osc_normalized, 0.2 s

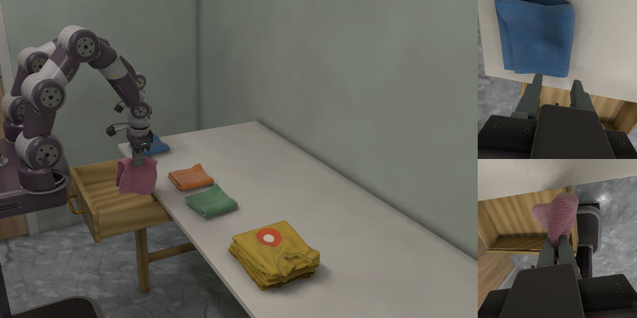R 375 -66 923, 0 26 -97, 2 -97 -26, 10. L 500 264 880, 6 1 -100, 2 -100 -1, 45. Base. Camera -76 -1563 1648, 45 79 -42, 88 -48 3

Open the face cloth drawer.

[-0.071, 0.205, -0.045, 0.029, -0.001, 0.013, 0.89, 0.001, 0.002, -0.001, 0.000, 0.000, 0.000, 0.05, 0.000, 0.000, 0.000]
